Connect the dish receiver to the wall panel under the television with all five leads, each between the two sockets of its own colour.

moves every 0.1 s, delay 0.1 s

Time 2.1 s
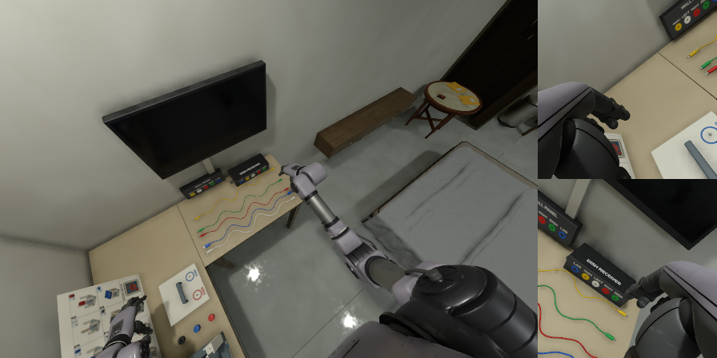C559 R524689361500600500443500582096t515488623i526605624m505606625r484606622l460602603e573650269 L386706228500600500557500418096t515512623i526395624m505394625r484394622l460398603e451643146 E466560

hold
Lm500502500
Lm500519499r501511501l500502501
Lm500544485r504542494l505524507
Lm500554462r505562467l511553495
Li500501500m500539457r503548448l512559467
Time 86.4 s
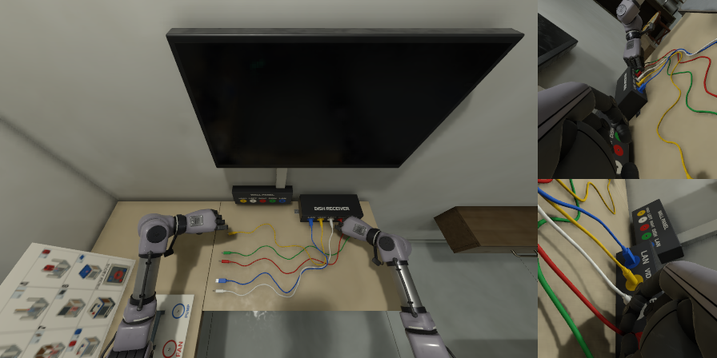C554 R581693327498585552408479532000t514538608i521551610m505545562r488543556l472540551e596645218 L452665315526591531405530491010t516471608i522436609m505457574r489460566l473462559e417648224 E500555

R500497508
R500496510
R500496511
R500496512
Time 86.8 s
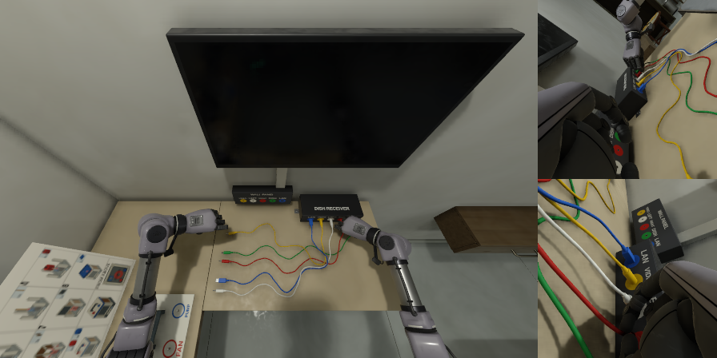C554 R581693327498585552408479532000t514538608i521551610m505545562r488543556l472540551e596645218 L452665315526591531405530491010t516471608i522436609m505457574r489460566l473462559e417648224 E500555

R500495512
hold
hold
R500494514t503512495i499490493
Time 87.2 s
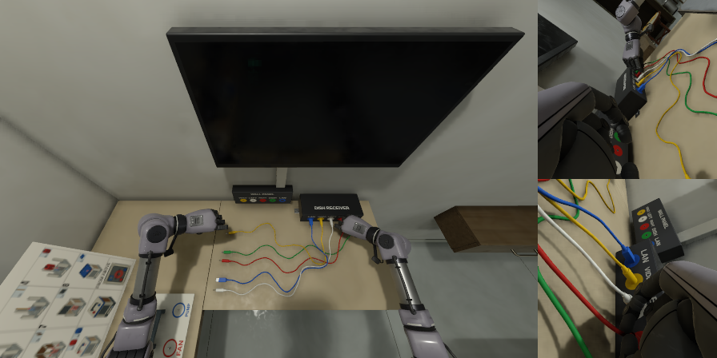C554 R581693328498586552408479532000t514538608i521551610m505545562r488543556l472540551e596645219 L452665315526591531405530491010t516471608i522436609m505457574r489460566l473462559e417648224 E500555

R500494515t503511496i499491494
R500494516t503510497i500492495
R500494515t502509497i499493495
R500495510t501508498i499493496
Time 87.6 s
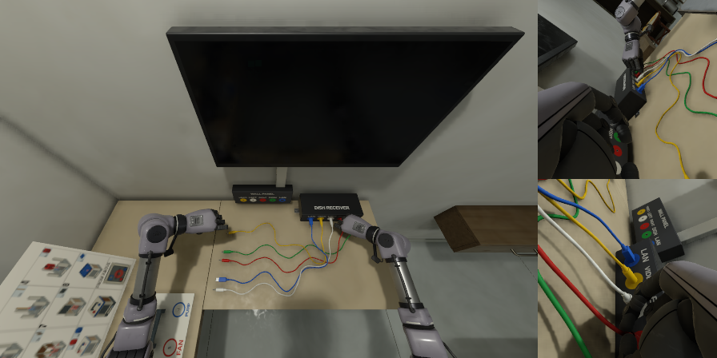C554 R581693328498586552408479532000t515537607i521552610m505545562r488543556l472540551e595645220 L452665315526591531405530491010t516471608i522436609m505457574r489460566l473462559e417648224 E500555

R500496505
R500497500i499494496
R500499497t501507498
R500500497
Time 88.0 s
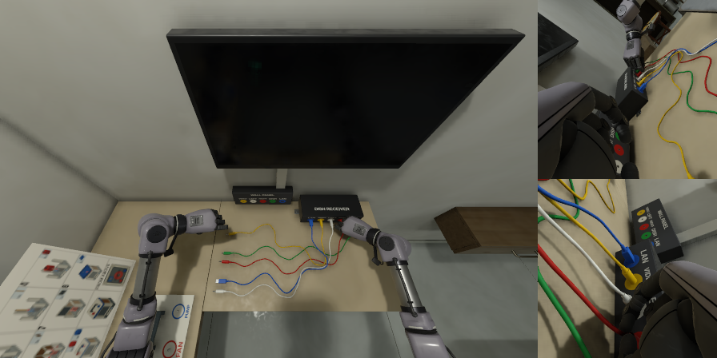C554 R581693327498585553408478531000t514538608i521552611m505545562r488543556l472540551e596645217 L452665315526591531405530491010t516471608i522436609m505457574r489460566l473462559e417649224 E500555

Rt502506498i500494496m500500501
Rt502505498i500495496r500500501l500500501
Rt502506498
Ri499494496m500500501
R500500497t502502498i500498497m500499503r500499502l500499502 L496500502498497501500
R500500496t502495499i501506498m500500506r500497506l501498505 L492500505496493503500
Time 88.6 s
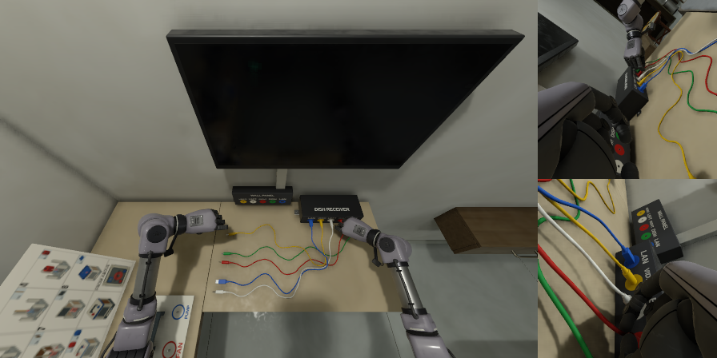C554 R581693326498585553408478531000t514538609i521552611m505545563r488543557l472540552e596645216 L452665316526591531405530491010t516471608i522436609m505457574r489460566l473462559e417649224 E500555

R500499495t501491501i501511499m500500506r500499507l501498506 L487500507495488505500
R500498495t501491500i501511500m500500506r500499506l500499506 L484500508494485506500
R500494496m500499505r500499504 L481499508493484507500
R500489495i500502500m500499504 L481499508494484507500
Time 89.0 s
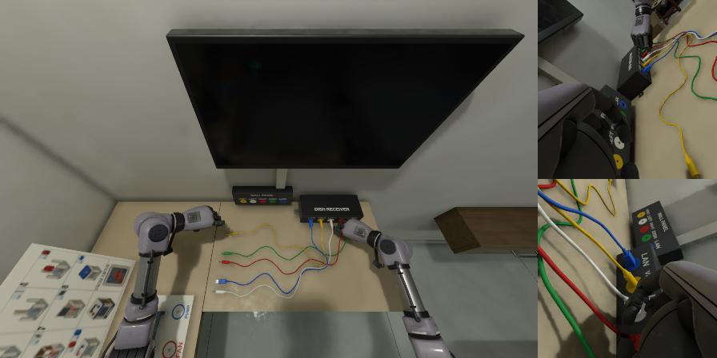C554 R581693325498585553408478531007t515531609i522562609m505544570r489541564l473538558e597645215 L447665318516595528406523474010t516471608i522436609m505457574r489460566l473462559e418649225 E500555

R500480490 L481499508494483507500
R500472485 L481500506494483506500
R495465485 L481500505495483507500
R489461489499499501500 L480500505496483507500
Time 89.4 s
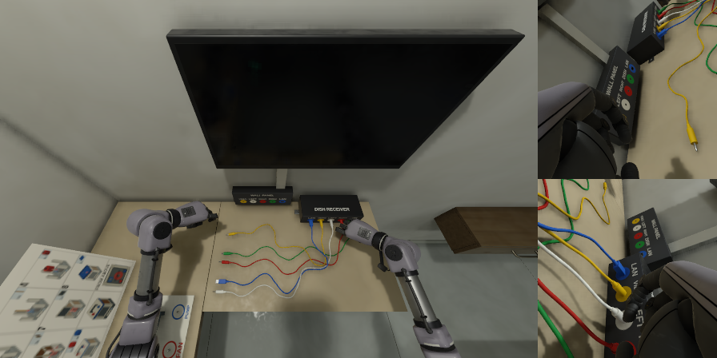C554 R581684320498585553408479532010t516529608i522564609m505543574r489540566l473538560e603642209 L438665321501598520414511449010t516471608i522436609m505457574r489460566l473462559e420649227 E500555

R481461497497496503500 L481500504496483507500
R474462506496493504500 L481500504496483507500
R469465513496492503500 L480499503497482507500
R466468518495492503500 L480499502498482507500
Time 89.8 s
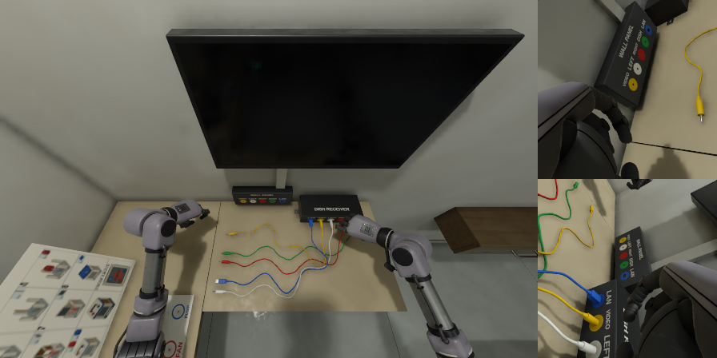C554 R574668318493587549407477527010t516529608i522564609m505543574r489540566l473538560e607639210 L428665322487598512430499429010t516471608i522436609m505457574r489460566l473462559e423649228 E500555

R465472521495492504500 L480500501498483507500
R464475524495492504500 L481501501498482507500
R466480527494491504500 L482501501499482507500
R467484528494490504500 L482501499500483508500
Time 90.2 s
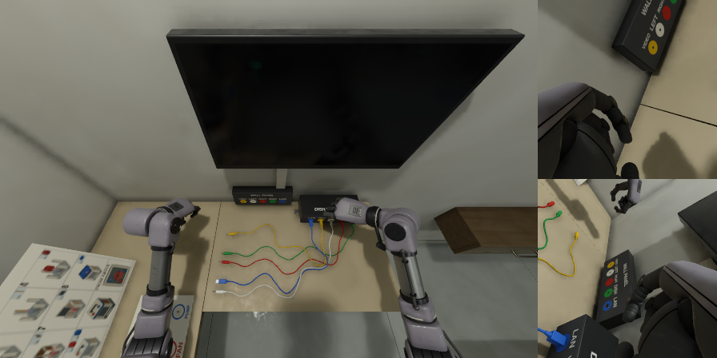C554 R558655327483589542405474518010t516529608i522564609m505543574r489540566l473538560e592645229 L419665323475597503452491413010t516471608i522436609m505457574r489460566l473462559e428650230 E500555

R476492524495491504500 L482500499501483508500
R487500517496493503500 L482501499501483508500
R495502508 L484502497502483508500
R499500502499499500500 L486501497503483508500
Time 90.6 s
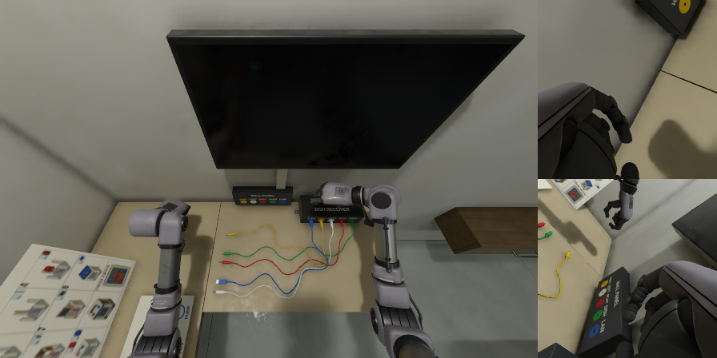C554 R547651336473591532405469507010t516529608i522564609m505543574r489540566l473538560e579642247 L411665322464593496478488403010t516471608i522436609m505457574r489460566l473462559e432651230 E500555

L486501497504483509500
L486501498504484509500
L487501498505485510500
L489500498506485510500
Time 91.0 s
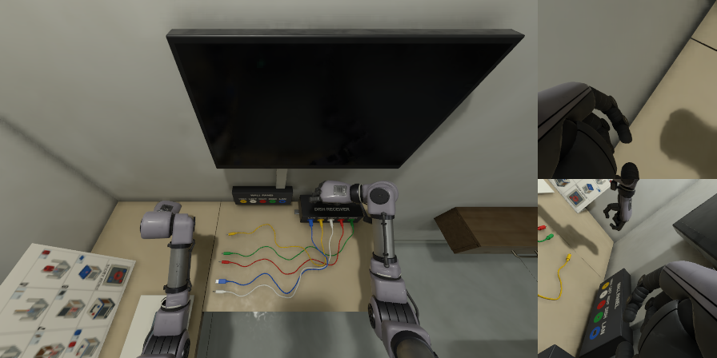C554 R547651337473591530405470507010t516529608i522564609m505543574r489540566l473538560e578642249 L404665321455589490505492400010t516471608i522436609m505457574r489460566l473462559e438652229 E500555

L491501497507485511500
L492501498507486511500
L494501498508487511500
L496501499509488511500
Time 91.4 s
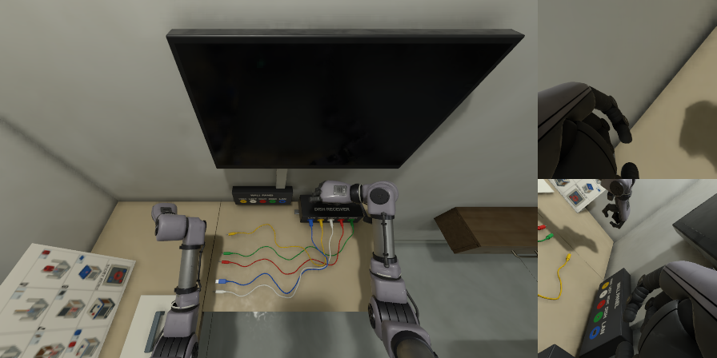C554 R547651337473591531405470507010t516529608i522564609m505543574r489540566l473538560e578642248 L399665320444582488527504404010t516471608i522436609m505457574r489460566l473462559e443652228 E500555

L498502499507491510500
L499501500505495507500
L500500500503497504500
L500500500
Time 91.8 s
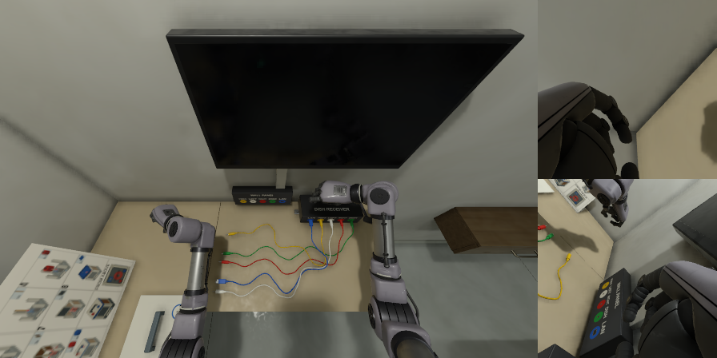C554 R547651337473591531405470507010t516529608i522564609m505543574r489540566l473538560e578642248 L398666319435575488538518410010t516471608i522436609m505457574r489460566l473462559e447653226 E500555

hold
hold
hold
B499493500
B500482500
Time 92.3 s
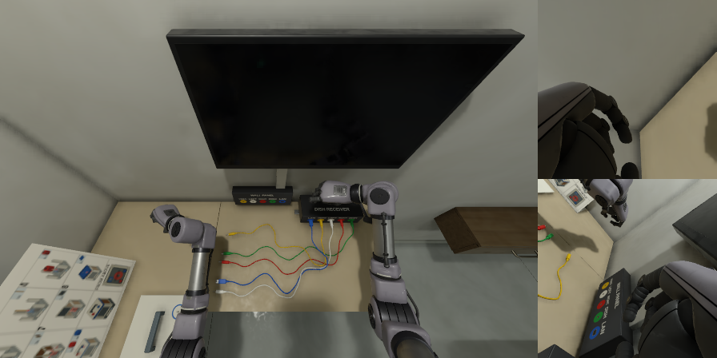C554 R547651337473591531405469507010t516529608i522564609m505543574r489540566l473538560e578642248 L398666319434574488539520410010t516471608i522436609m505457574r489460566l473462559e448653226 E500555

B500469500
B500457500
B500448499
B501442499
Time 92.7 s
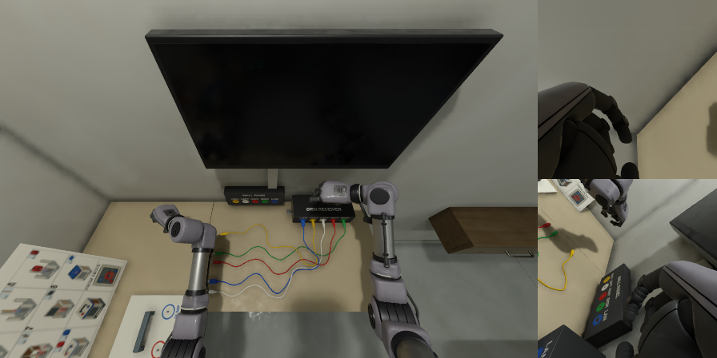C554 R546651337473591531405469507010t516529608i522564609m505543574r489540566l473538560e578642248 L398665319434574488539520410010t516471608i522436609m505457574r489460566l473462559e448653226 E500555

B501438500
B501438500
B500439500
B500445500
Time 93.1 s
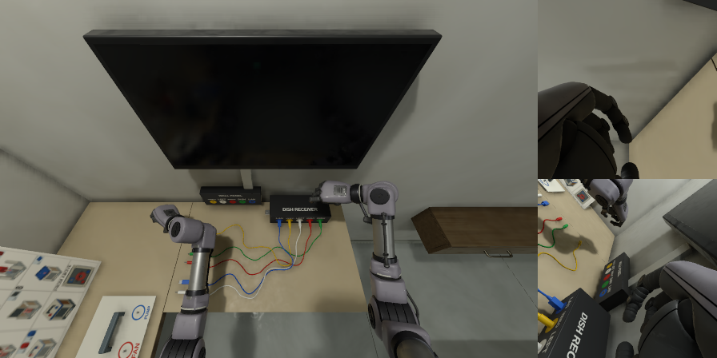C554 R547651337473591531405470507010t516529608i522564609m505543574r489540566l473538560e578642248 L398666319434574488539520410010t516471608i522436609m505457574r489460566l473462559e448653226 E500555

B500452500
B501462499
B500473499
B500485500
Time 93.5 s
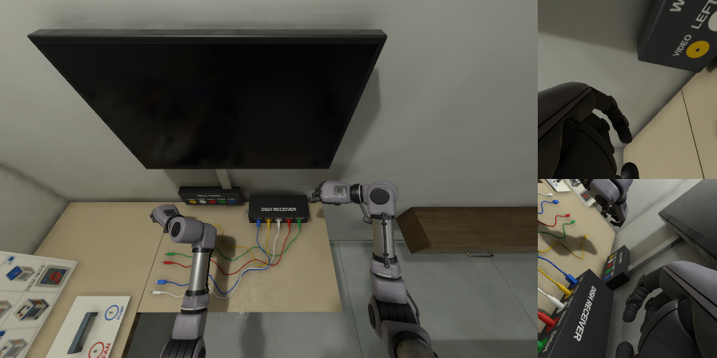C554 R547651337473591531405470507010t516529608i522564609m505543574r489540566l473538560e578642248 L398666319434574488539520410010t516471608i522436609m505457574r489460566l473462559e447653226 E500555

hold
hold
hold
hold
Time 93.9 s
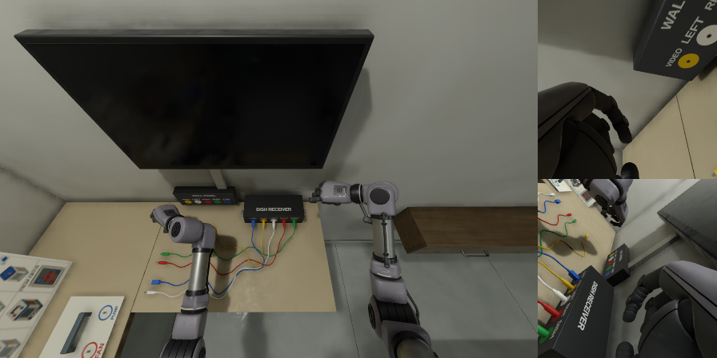C554 R547651337473591531405469507010t516529608i522564609m505543574r489540566l473538560e578642248 L398666319434574488539520410010t516471608i522436609m505457574r489460566l473462559e448653226 E500555

hold
hold
hold
L500508500
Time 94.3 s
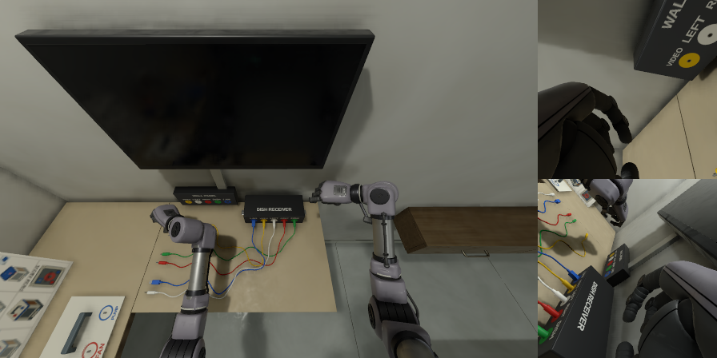C554 R547651337473591531405469507010t516529608i522564609m505543574r489540566l473538560e578642248 L398666319434574488539520410010t516471608i522436609m505457574r489460566l473462559e448653226 E500555

L500517500
L499528499
L499534500
L499537500
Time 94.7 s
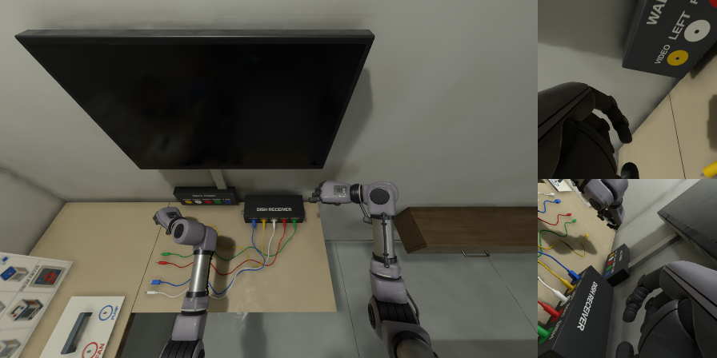C554 R547651337473591531405470507010t516529608i522564609m505543574r489540566l473538560e578642248 L398673319434574487539520410010t516471608i522436609m505457574r489460566l473462559e447653224 E500555

L499536500
L499529500
L500522500
L500510500
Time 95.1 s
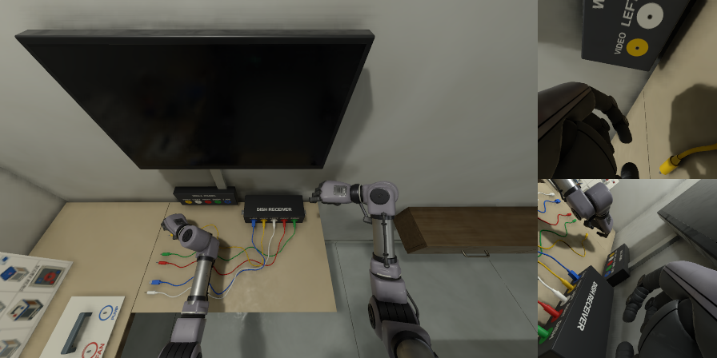C554 R547651337473591531405470507010t516529608i522564609m505543574r489540566l473538560e578642248 L397688319434574487539520410010t516471608i522436609m505457574r489460566l473462559e446653223 E500555

L500503500
hold
hold
hold
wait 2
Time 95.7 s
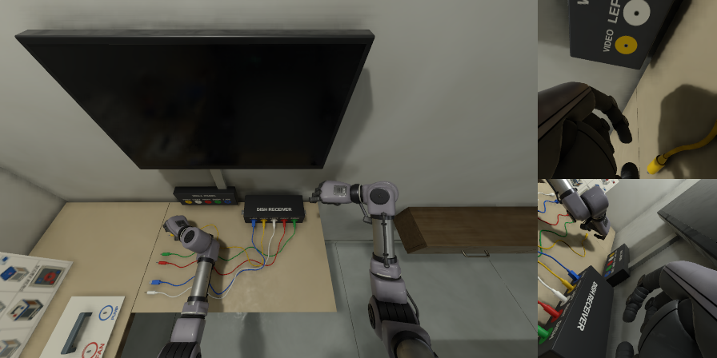C554 R547651337473591531405469507010t516529608i522564609m505543574r489540566l473538560e578642248 L397690319434574488539520410010t516471608i522436609m505457574r489460566l473462559e445653223 E500555

L500500501
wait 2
L500499500
hold
L500504499
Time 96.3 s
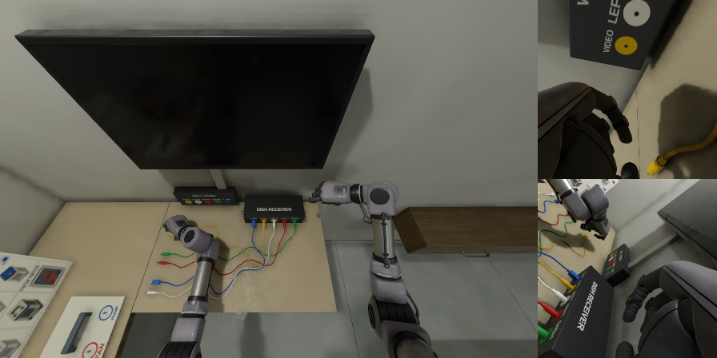C554 R547651337473591531405469507010t516529608i522564609m505543574r489540566l473538560e578642248 L397690320434574488539520410010t516471608i522436609m505457574r489460566l473462559e445653223 E500555

L500511499
L500516499
L500519499500501500500
L500518499
